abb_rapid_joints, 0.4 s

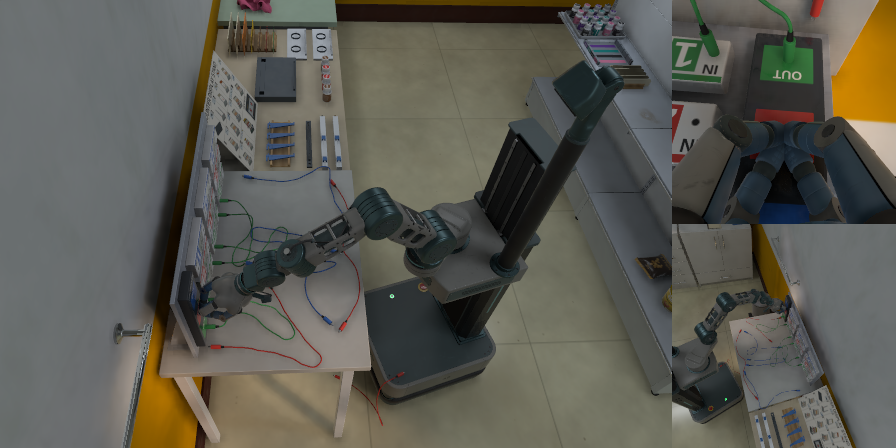R joints -36 30 37 82 15 19 -39, 817 68 982, 66 -19 -73, 67 60 44, 0, tips 0 -10 158, 9 0 159, 0 9 158, -9 0 158. Torso joints 578. Base. Camera 749 764 2189, -23 -57 -79, -94 33 4
MoveAbsJ [-35.6,30.4,36.8,82.4,15.4,19.0,-38.9], vmax, fine, tool0;
g_MoveTo 0.1;
Set_thumb [0.0,-9.7,158.0];
Set_index [9.2,0.0,158.7];
Set_middle [0.0,9.3,157.6];
Set_ring [-8.6,0.0,157.6];
Set_torso [578.3];
Set_base [0.0,0.0,0.0];

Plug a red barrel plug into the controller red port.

MoveAbsJ [-35.8,30.1,34.8,82.9,15.0,26.2,-35.6], vmax, fine, tool0;
g_MoveTo 34.0;
Set_thumb [0.0,-27.7,156.8];
Set_index [27.6,0.0,157.6];
Set_middle [0.0,29.3,157.2];
Set_ring [-29.4,0.0,157.1];
Set_base [-0.1,0.0,0.0];
